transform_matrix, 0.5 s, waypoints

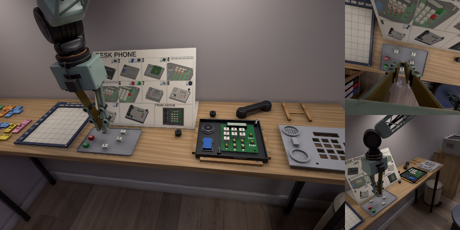R 872 -563 91, 1 -1 -100, -100 -3 -1, 17. Camera 480 -83 520, 21 -77 -61, -98 -18 -11
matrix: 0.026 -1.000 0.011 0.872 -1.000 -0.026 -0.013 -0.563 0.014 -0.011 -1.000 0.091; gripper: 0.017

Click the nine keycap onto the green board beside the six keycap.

matrix: 0.012 -1.000 0.002 0.679 -1.000 -0.012 -0.004 -0.570 0.004 -0.002 -1.000 0.091; gripper: 0.000
